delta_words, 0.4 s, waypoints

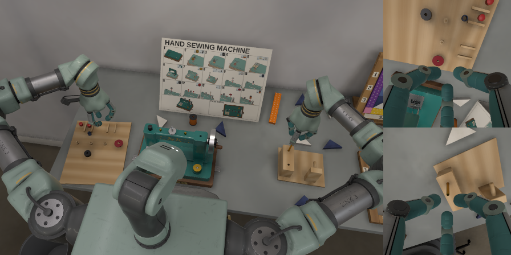R 366 890 570, 0 100 1, 45 1 -89, 22, tips 0 -19 146, 17 10 146, -16 9 146. L -312 891 644, 0 100 0, -65 0 76, 21, tips 0 19 146, 16 -9 147, -16 -9 147. Base. Camera 1047, 1 83 56, 100 -1 0

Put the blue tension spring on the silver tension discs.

R right 0 tipaway 0t500500500i499500500m501500500 L left 86 down 91 away 27 cw 12 close 1t500500500i500500500m500500500 B500500500
